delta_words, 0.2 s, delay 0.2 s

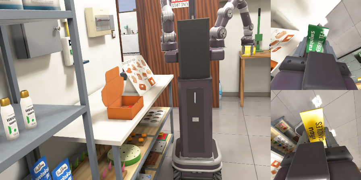R 929 345 2103, 0 100 0, 78 0 -63, 54. L 269 272 2315, -1 100 1, 96 0 27, 56. Base. Camera 1339, -2 27 96, 100 9 0

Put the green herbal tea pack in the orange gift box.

R left 1 tipaway 0 close 10 L left 1 close 10 B425475618
